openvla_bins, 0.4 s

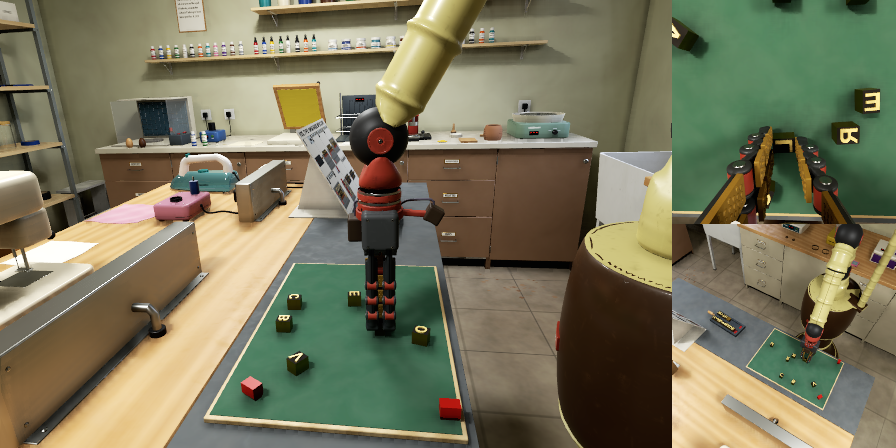R 71 142 688, 4 95 32, 7 -32 95, 23. Base. Camera 400, -4 -95 -32

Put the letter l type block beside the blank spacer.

129 103 123 128 131 129 34 128 128 128
